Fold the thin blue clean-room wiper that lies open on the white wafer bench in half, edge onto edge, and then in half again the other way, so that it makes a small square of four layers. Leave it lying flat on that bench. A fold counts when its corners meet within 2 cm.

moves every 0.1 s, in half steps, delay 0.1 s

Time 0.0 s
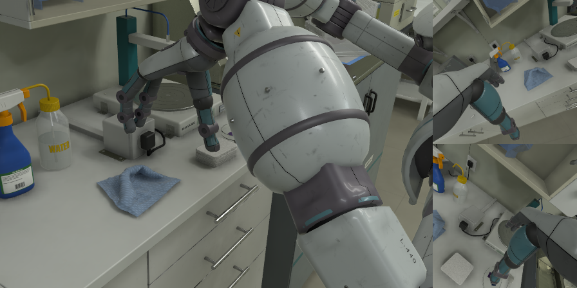C527 R501587544501600500411501546119t521486652i530630654m506630655e590572619 L488580426500600500589500454119t521514652i530370654m506370654e557592332

hold
R500502500
L500502500
Re502494501 Le499500502
Re505490503 Le500500500
R500500500e505490503 Le500500500
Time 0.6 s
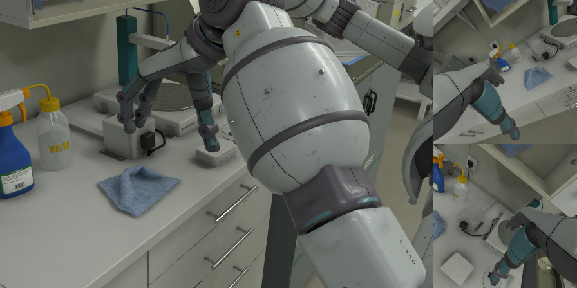C527 R501588544501600500411501546119t521486652i530630654m506630655e590572619 L488581426500600500589500454119t521513652i530370654m506370654e557592332

Re503492502 Le500502500
Re505488503 Le498500499
Re505486503 Le497502501
Re508484502 Le499504502
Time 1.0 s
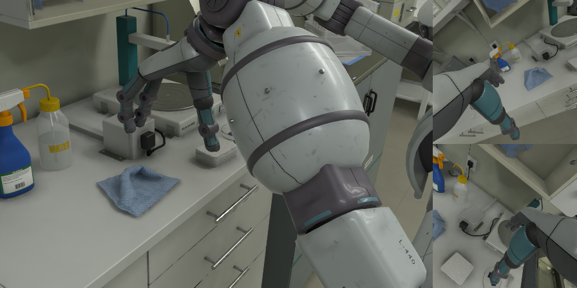C527 R501587544501600500411501546119t521486652i530630654m506630655e591570619 L488580426500600500589500454119t521513652i530370654m506370654e557592332

R500504500e508484502 L500504500e498506503
Re508480502 Le500504504
Re508478502 Le500504504
Re508478502 Le499508506
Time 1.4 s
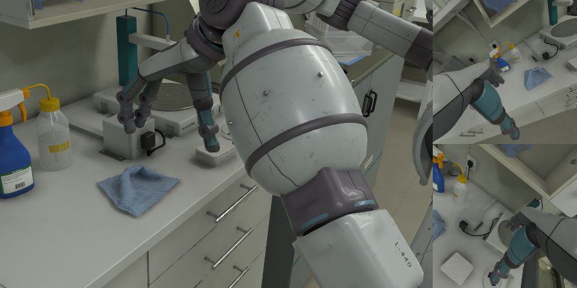C527 R501587544501600500411501546119t521486652i530630654m506630655e592566620 L488580426500600500589500454119t521513652i530370654m506370654e557593332

R500502500e508478502 Le500506507
Re508478502 Le501504506
Re508480502 L500502500e504502505
Re508480502 Le503504507
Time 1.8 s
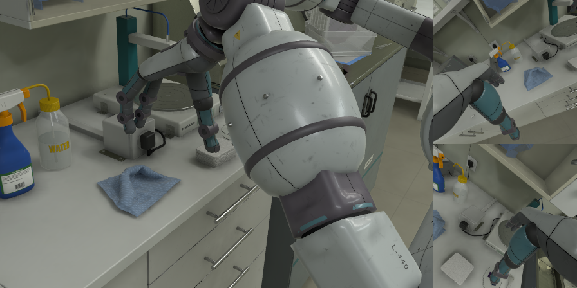C527 R501588544501600500411501546119t521486652i530630654m506630655e594561620 L488581426500600500589500454119t521513652i530370654m506370654e557594333

Re508478502 Le504502509
Re509478501 Le505504508
Re509478501 Le507502507
Re509478501 Le507502507
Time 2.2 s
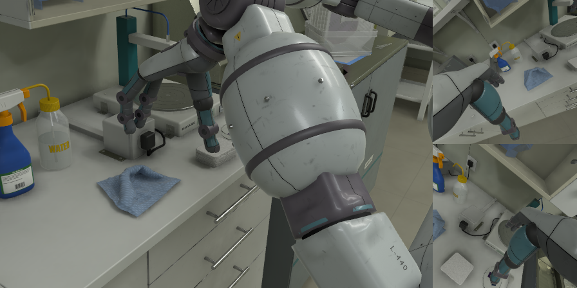C527 R501588544501600500411501546119t521486652i530630654m506630655e596557620 L488580426500600500589500454119t521513652i530370654m506370654e558595335

Re507476500 Le507498507
Re507478500 Le510498506
Re508476498 Le512496507
R500498500e511472497 Le514496508
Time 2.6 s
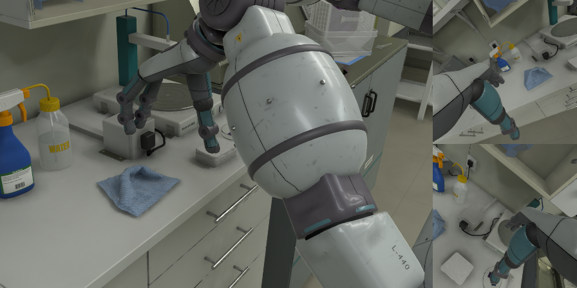C527 R501588544501600500411501546119t521486652i530630654m506630655e597552620 L488581426500600500589500454119t521513652i530370654m506370654e559595336

Re511472497 Le515494507
R500500500e508478498 Le511494505
R500500500e506486499 L502500501e510496504
Re506490499 L500498500e505496503
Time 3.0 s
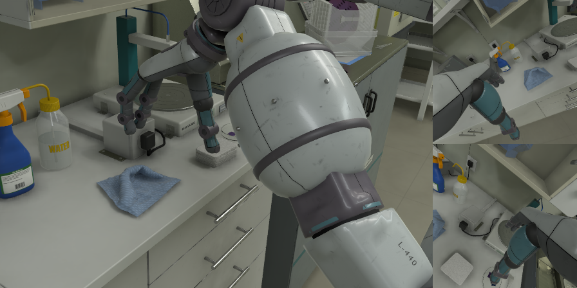C527 R501588544501600500411501546119t521486652i530630654m506630655e599547620 L488581426500600500589500454119t521513652i530370654m506370654e562594337

R500494500 L500494500e503494502
hold
hold
hold
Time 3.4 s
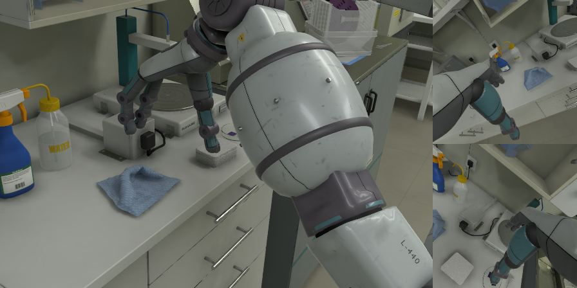C527 R501588544501600500411501546119t521486652i530630654m506630655e600545620 L488580426500600500589500454119t521513652i530370654m506370654e563594338

hold
Ri498500500m500484500
R500498500i495500500m500452488
Ri493500499m502432459
Ri494500499m503447443 L500500500
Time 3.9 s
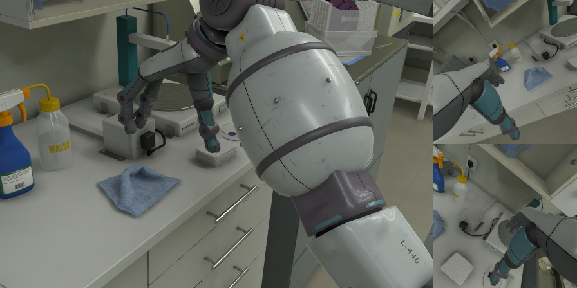C527 R501588544501600500411501546111t521486652i528629654m506608653e600545620 L488580426500600500589500454119t521513652i530370654m506370654e563594338

Rm503476455
hold
Rm500499494
hold
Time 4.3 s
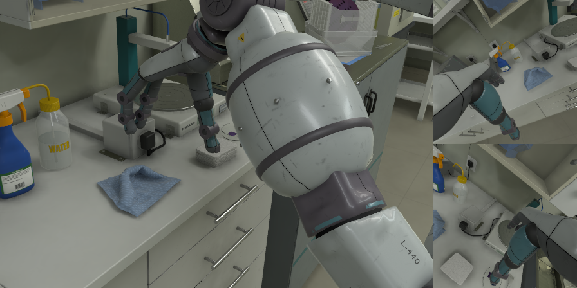C527 R501587544501600500411501546085t521486652i522629653m509555595e600545620 L488580426500600500589500454119t521513652i530370654m506370654e563594338

hold
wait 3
Li498500500m500512500
Li495500500m500542491
Li493500499m501566464
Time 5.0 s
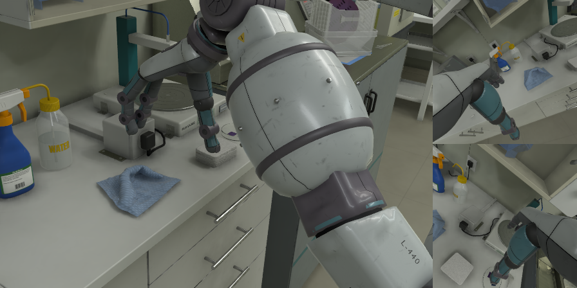C527 R501587544501600500411501546085t521486652i522629653m508555593e600545620 L488580426500600500589500454119t521514652i529370654m506379654e563594338

Li494500499m502557446
Lm501529456
Lm500508476
Lm501503491
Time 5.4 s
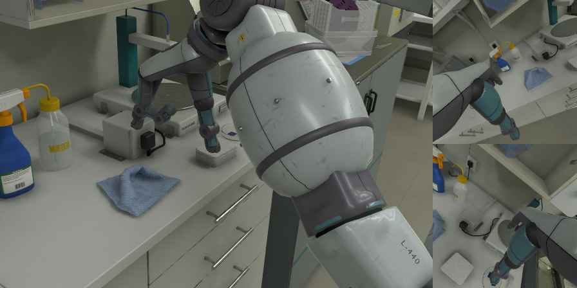C527 R501587544501600500411501546085t521486652i522629653m508555593e600545620 L488580426500600500589500454086t521514652i522371653m508445600e563594338

Lm501501495
hold
hold
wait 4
L492508516500496500500t500498500i500509502
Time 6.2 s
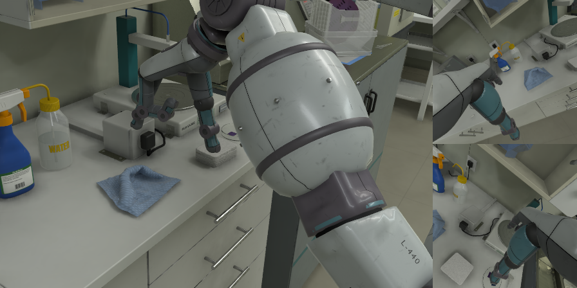C527 R501587544501600500411501546085t521486652i522629653m508555593e600545620 L488580426500600500589500454085t521514652i522371653m509446593e563594338

L481518535500490500500t500495501i500512502
L474526550500486500500t500492501i500513501
L471530555500486500500t500491501i500511500
L471532559500484500500t500490500i500510500e460480523
